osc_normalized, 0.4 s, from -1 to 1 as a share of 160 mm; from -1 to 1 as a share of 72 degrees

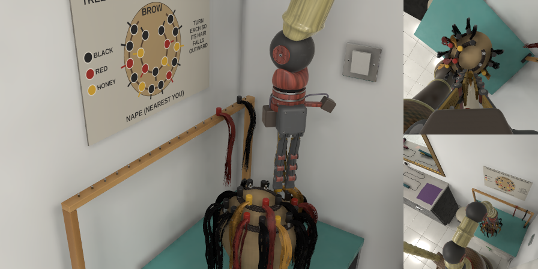R 493 44 1022, -1 -1 -100, 79 -62 0, 12. Base. Camera 15 746 1543, 64 -62 -45, -70 -72 0

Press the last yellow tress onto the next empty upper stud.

[-0.001, 0.002, -0.021, 0.000, 0.000, 0.000, 1.00, 0.000, 0.000, 0.000]
